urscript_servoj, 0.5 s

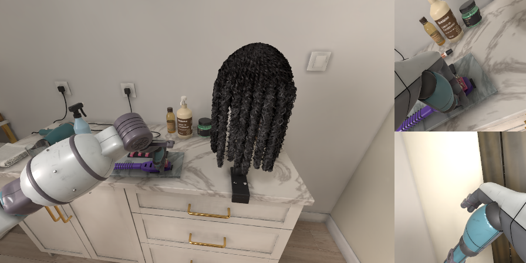R joints 11 82 91 137 54 -109 91, 436 -559 555, 80 -12 -58, 17 -89 42, 119, tips 21 -14 152, 30 130 154, 6 130 155. L joints 86 47 -47 115 40 -89 52, 762 204 42, 1 -1 -100, -100 -5 -1, 0, tips 13 -57 149, 29 -43 146, 9 -54 82. Torso joints 306. Base. Head 6 29. Camera 260 9 483, 87 9 -48, 10 -100 0
servoj([0.1928, 1.4366, 1.5795, 2.3926, 0.9462, -1.8988, 1.5914]) # right
rq_move(0) # right
set_thumb([0.021, -0.014, 0.152]) # right
set_index([0.030, 0.130, 0.154]) # right
set_middle([0.006, 0.130, 0.155]) # right
servoj([1.5043, 0.8210, -0.8236, 2.0147, 0.7067, -1.5477, 0.9143]) # left
rq_move(255) # left
set_thumb([0.013, -0.057, 0.149]) # left
set_index([0.029, -0.043, 0.146]) # left
set_middle([0.009, -0.054, 0.082]) # left
set_torso([0.306])
set_base([0.000, 0.000, 0.0000])
set_head([0.0983, 0.4977])

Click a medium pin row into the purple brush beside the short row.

servoj([0.1917, 1.4371, 1.5784, 2.3927, 0.9456, -1.8981, 1.5926]) # right
servoj([1.5034, 0.8209, -0.8240, 2.0086, 0.7047, -1.5406, 0.9091]) # left
set_thumb([0.019, -0.059, 0.149]) # left
set_index([0.031, -0.054, 0.151]) # left
set_middle([0.009, -0.055, 0.076]) # left
set_base([0.000, 0.000, -0.0003])
